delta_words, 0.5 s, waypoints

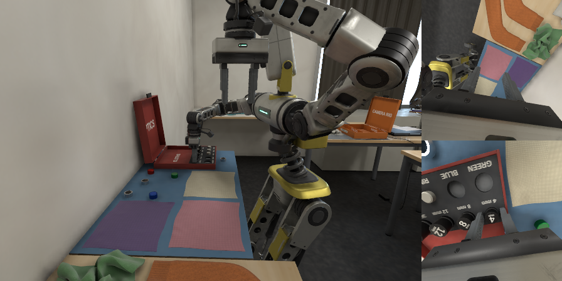R -81 418 1107, 0 100 0, -3 0 -100, 37. L 61 54 522, 0 100 0, -99 0 -14, 50. Base. Camera 466, 0 28 96, 100 0 0

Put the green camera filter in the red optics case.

R up 35 near 1 L right 0 B500500500
